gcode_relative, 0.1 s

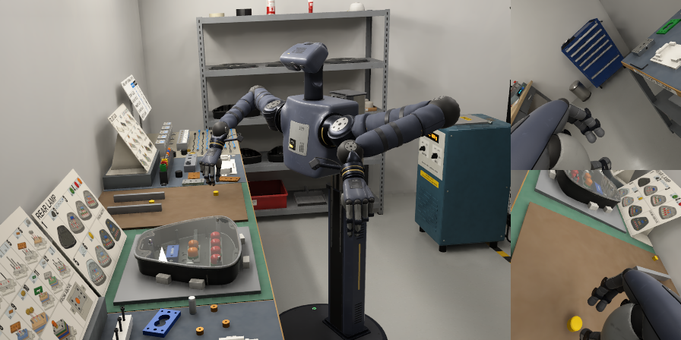R 322 -336 74, 0 0 -100, 81 59 0, 31, tips 15 24 125, 23 70 126, 6 70 126, -10 40 66, -21 39 60. L 330 574 183, 9 16 -98, -49 -85 -19, 27, tips 15 -26 124, 23 -68 126, 6 -67 126, -10 -40 66, -21 -39 60. Base. Camera 1133 1552 734, -45 -84 -29, -88 48 -4

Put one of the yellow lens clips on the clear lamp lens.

T1 G91 G1 X-0.4 Y0.3 Z-11.3
T2 G91 G1 X0.0 Y0.0 Z0.0 A0.0 B0.0 C0.0 S26.9
